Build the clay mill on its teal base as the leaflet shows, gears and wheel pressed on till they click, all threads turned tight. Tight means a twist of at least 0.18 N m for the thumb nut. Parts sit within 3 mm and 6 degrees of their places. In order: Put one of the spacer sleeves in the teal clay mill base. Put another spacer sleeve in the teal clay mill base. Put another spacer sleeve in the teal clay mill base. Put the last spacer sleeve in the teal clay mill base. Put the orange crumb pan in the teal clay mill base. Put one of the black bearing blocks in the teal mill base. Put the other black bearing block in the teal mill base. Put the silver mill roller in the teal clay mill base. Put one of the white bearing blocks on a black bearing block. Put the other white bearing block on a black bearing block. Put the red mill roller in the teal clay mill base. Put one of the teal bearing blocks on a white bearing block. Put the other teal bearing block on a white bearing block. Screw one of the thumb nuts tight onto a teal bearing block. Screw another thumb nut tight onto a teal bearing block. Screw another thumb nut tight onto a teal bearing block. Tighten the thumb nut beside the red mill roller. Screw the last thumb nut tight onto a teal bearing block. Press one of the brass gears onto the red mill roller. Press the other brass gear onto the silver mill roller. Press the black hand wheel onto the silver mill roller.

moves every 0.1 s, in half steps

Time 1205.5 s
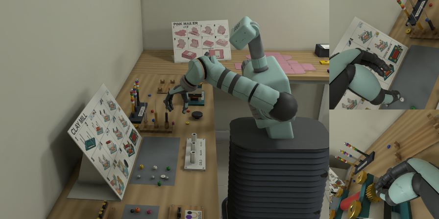C525 R541672723488501401409541511000t513538601i519544604m505542603e622706736 L511639545500600500586500450040t512487604i520434605m505434605e593617500

R501498484m500505502
R502498480t500493503i501504502e494510491
R500496478t500493503i501506503m500503502e492510490
R500496476t500492503i501507503m500504502
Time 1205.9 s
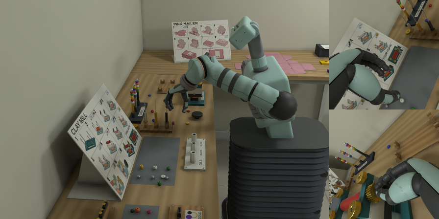C525 R541673723488500401409541511000t512537603i519543604m505545604e622707736 L511639546500600499586500449040t512487604i520434605m505434605e592617500

R501496474t500491503i502508503
Rt500489503i502509503
Rt500488503i502510503m501505503
Rt500487503i502511503
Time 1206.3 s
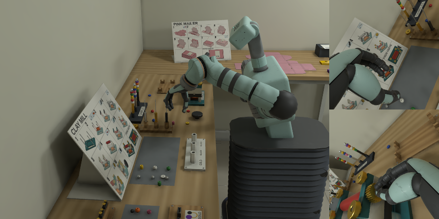C525 R541673723488500401409541512000t513537603i519543604m505545604e622707735 L511639546500600499586500450040t512487604i520434605m505434605e593616500

Rt500486503i502512503m501506503
R499494471t500485503i502512503
R500494467t500485504m501507503
R500494467t501484505m501508504
